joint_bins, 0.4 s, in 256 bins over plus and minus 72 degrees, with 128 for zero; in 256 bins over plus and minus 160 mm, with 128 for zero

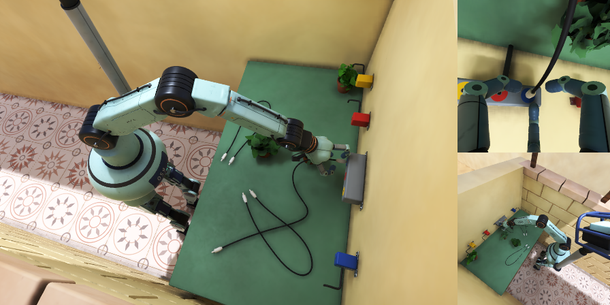R joints -10 51 74 14 9 -81, 768 142 148, 66 16 -74, 12 95 30, 42, tips 0 -29 132, 25 14 133, -25 15 132. Torso joints 314. Base. Camera 651 -341 1043, -26 42 -87, 95 28 -15

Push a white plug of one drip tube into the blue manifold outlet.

126 128 141 133 98 123 56 128 132 127 124 125 128 131 125 128 128 128 128 128
